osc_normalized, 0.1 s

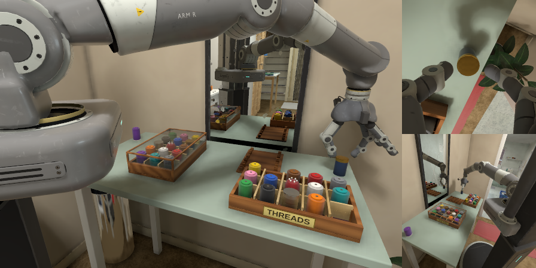R 831 146 84, 7 8 -99, 95 -32 4, 46, tips 0 -36 175, 30 125 157, 0 34 178, -30 125 157. Base. Camera 222 -392 375, 23 92 -32, 97 -24 -1

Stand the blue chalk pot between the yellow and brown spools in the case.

[0.003, 0.001, -0.030, 0.000, 0.000, 0.000, 0.48, 0.000, 0.013, 0.000, 0.000, 0.000, 0.000, 0.000, -0.016, 0.000, 0.000, 0.000, 0.000, 0.000, 0.000, 0.000]
